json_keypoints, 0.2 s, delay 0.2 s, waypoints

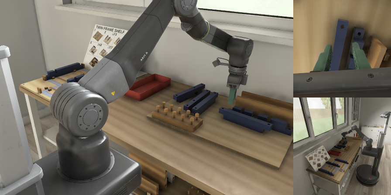R 702 -166 111, 0 1 -100, 97 24 0, 38. Base. Camera -288 -527 609, 69 58 -44, 64 -77 0
{"arm": {"points": [702.8, -167.4, 230.5, 674.4, -172.9, 110.6, 730.3, -159.0, 110.5]}, "base": [0.0, 0.0, 0.000]}

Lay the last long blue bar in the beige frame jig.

{"arm": {"points": [734.8, -257.9, 219.4, 705.1, -259.4, 99.6, 762.5, -255.3, 99.2]}, "base": [-0.2, 1.0, 0.000]}
